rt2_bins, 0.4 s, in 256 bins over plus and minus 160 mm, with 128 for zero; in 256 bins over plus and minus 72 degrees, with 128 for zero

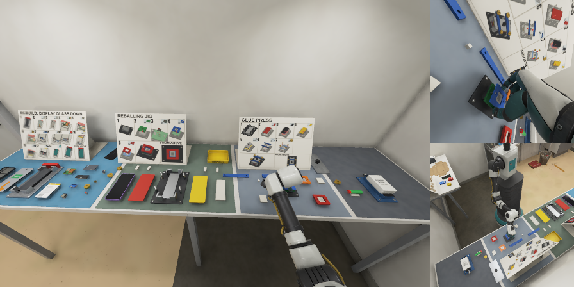R 507 -458 44, -9 -47 -88, 98 -21 1, 30, tips 15 15 125, 15 75 125, 6 45 63, -10 43 56, -22 42 51. Base. Camera 92 -19 657, 79 -14 -60, -17 -99 0

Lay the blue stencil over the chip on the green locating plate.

0 128 128 120 128 128 128 217 128 128 128 128 128 128 128 128 128 128 128 128 128 128 128 128 128 128
